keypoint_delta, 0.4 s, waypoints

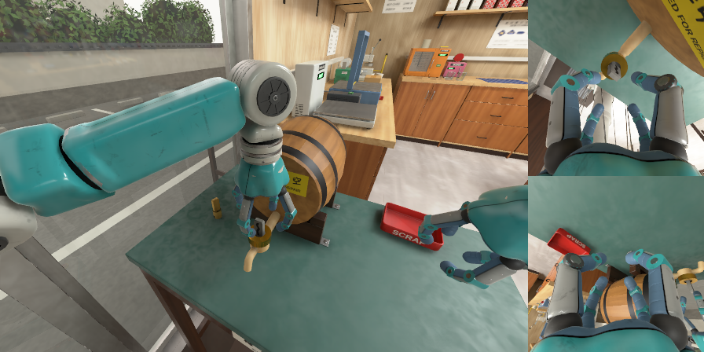R 262 237 174, -2 92 39, -89 -20 42, 40, tips 0 -26 123, 27 0 123, 0 27 123, -27 0 123. L -3 262 256, 1 100 0, 52 0 85, 58, tips 0 36 123, 35 0 123, 0 -35 123, -35 0 123. Base. Head 2 34. Camera 451, 0 56 83, 100 0 0

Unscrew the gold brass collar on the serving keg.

R500500500t500499501i500500500m500500500r500500500 L495547514497499496502499503t500500500i500500500m500500500r500500500 B500500500 E500500
